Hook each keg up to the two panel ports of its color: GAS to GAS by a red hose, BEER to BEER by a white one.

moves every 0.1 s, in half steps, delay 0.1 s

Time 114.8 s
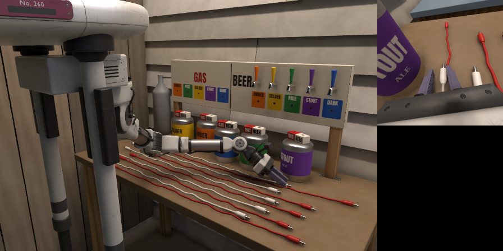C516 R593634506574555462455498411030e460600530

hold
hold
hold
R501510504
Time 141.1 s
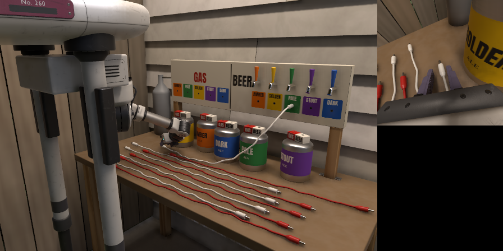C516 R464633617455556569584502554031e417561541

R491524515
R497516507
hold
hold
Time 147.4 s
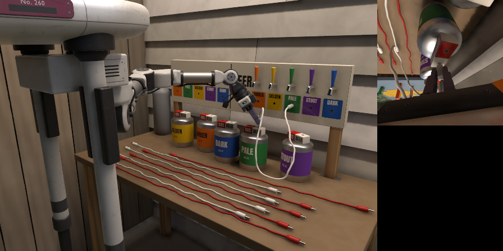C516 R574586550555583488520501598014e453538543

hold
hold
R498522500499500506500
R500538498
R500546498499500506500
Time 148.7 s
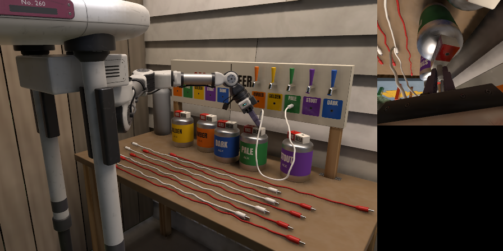C516 R574588550555583488519501598014e453538543

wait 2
R498494500
hold
R498494500498502500514
hold
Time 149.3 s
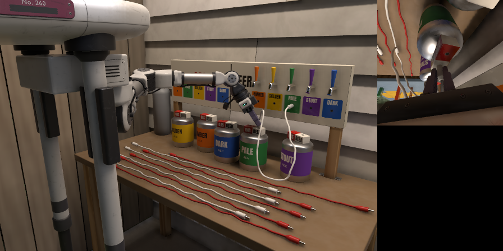C516 R574588550554583488519501598014e453538543

R498494500500500500500
hold
hold
R500502500
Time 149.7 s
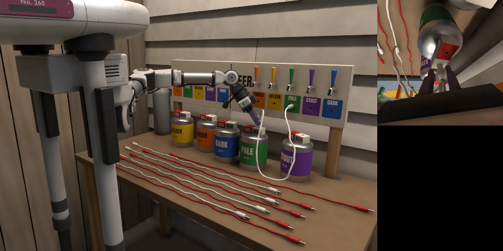C516 R573587550554583488520501598028e453537543

R496486499
R489462502
R473434505500506500500e478482498
R452416507500516500500
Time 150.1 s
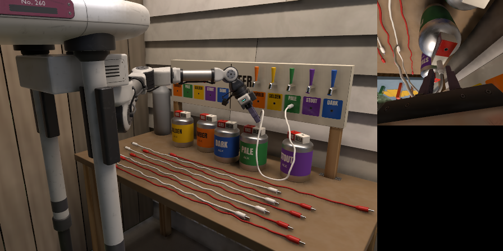C516 R572582550554583488520501598028e452536543

R429420511502534498500
R406440513505554497500
R393466508505568497500
R391480506505574497500
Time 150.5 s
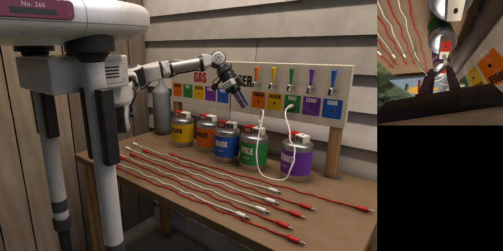C516 R555567552550583475547498588028e443534543

R401494495507574497500
R414510481510574500500
R431526468514574503500
R443536457518574503500
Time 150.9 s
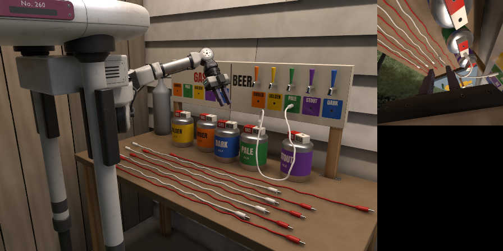C516 R536566551533585458585492552028e436539544

R455546449522574504500
R464550444524572501500
R473554438525570499500e502520502
R480558435525568495500
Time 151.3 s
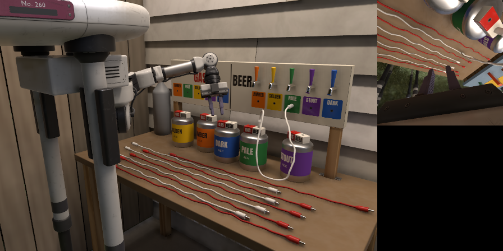C516 R527576540510592462599489500028e435541544

R487564432526568491500
R491566429527568487500
R498568424526566483500
R503568421522566480500
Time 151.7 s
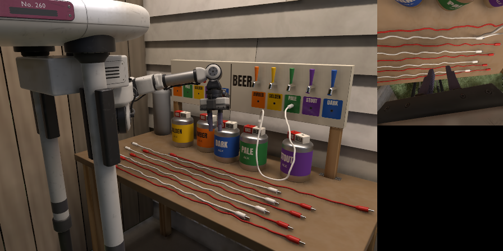C516 R524589525502598478586487450028e435546545

R505570422521566476500
R509570422519566473500
R513568423516564470500e496560497
R519566424512564468500e495566495
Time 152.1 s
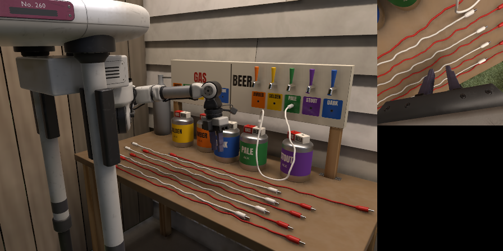C516 R525604509513599490549485414028e434554545

R522562429509564465500
R525558435505562464500
R533552443501562462500
R542548453500562459500
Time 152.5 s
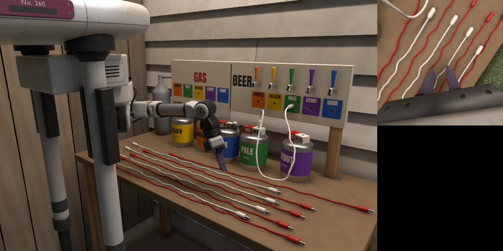C516 R530616494532594485501484401028e432568543

R554536472496558456500
R571520499493554452500
R586502529489548451500
R594488553488538455500
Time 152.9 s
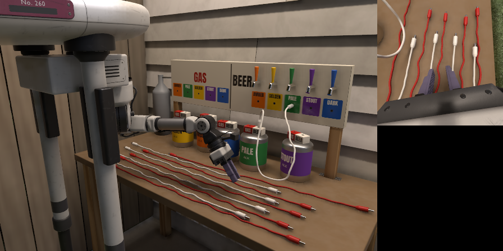C516 R543622490551579465456488411028e429581539

R594484563489528459500
R587492557491524464500
R568510538491518472500
R546532513495510485500
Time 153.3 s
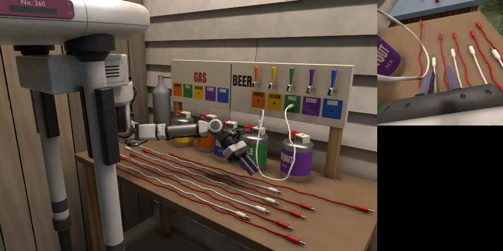C516 R562620501561560448437497423028e436591536

R527540497499504494500
R514536492
R507524495
R502510498
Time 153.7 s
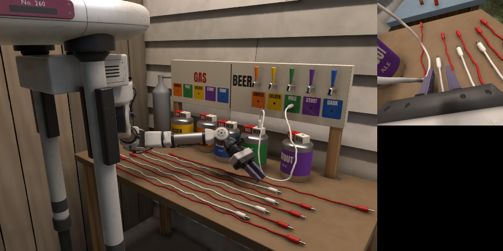C516 R568628501562556445434498425028e442598533

hold
hold
hold
hold
R517508487
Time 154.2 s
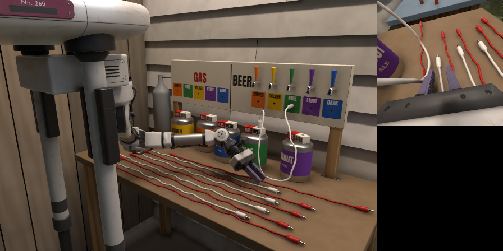C516 R568628501562556445434498425028e442598533

R534514474
R541520469
R535522474500498500500
R526524481
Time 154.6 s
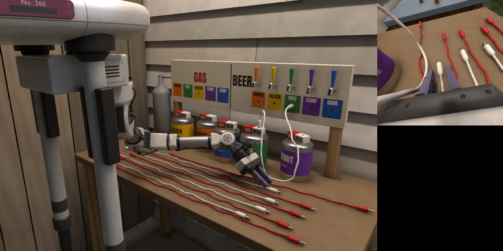C516 R574631496562556445434498425028e447599532

R517524485e516518489
R508516491
R503506496
hold
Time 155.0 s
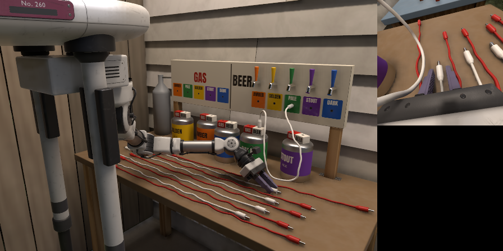C516 R577635494562556445435498424028e451602530

R500502500500500500472
hold
hold
hold
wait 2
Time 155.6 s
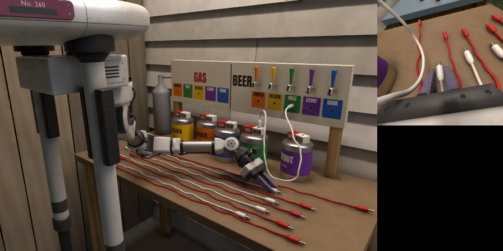C516 R577635494563556446435499424016e451602530

hold
hold
R494476501
R488452498500498500500
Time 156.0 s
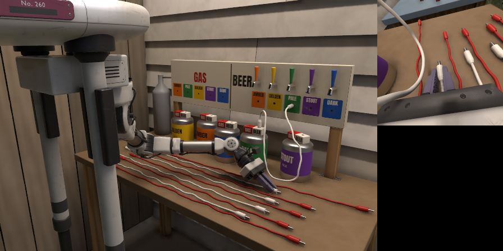C516 R577635494562556445435498424014e451602530

R486442469500492500500
R487448430498486502500
R491464398497480504500e503490505
R498474385499478506500e523506494
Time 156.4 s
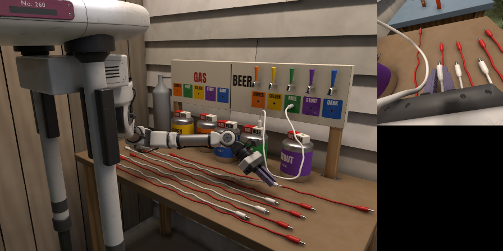C516 R574624484566556450441497419014e448597533

R511460390500480510500e557504491
R527436412501480515500
R546414454499474516500
R560404493495466515500
